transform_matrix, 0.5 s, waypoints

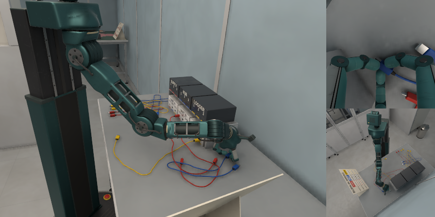R 618 264 6, 12 37 -92, -29 -88 -39, 13, tips 0 -11 134, 15 9 137, -14 8 136. Base. Camera 738 -586 596, -43 80 -42, 87 49 3
matrix: 0.951 -0.285 0.119 0.618 -0.309 -0.877 0.367 0.264 0.000 -0.386 -0.922 0.006; gripper: 0.013; thumb: 0.000 -0.011 0.134; index: 0.015 0.009 0.137; middle: -0.014 0.008 0.136
base: 0.000 0.000 0.000

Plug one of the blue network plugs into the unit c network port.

matrix: 0.951 -0.286 0.118 0.618 -0.309 -0.877 0.369 0.264 -0.002 -0.387 -0.922 0.006; gripper: 0.016; thumb: 0.000 -0.012 0.134; index: 0.016 0.010 0.137; middle: -0.016 0.009 0.137
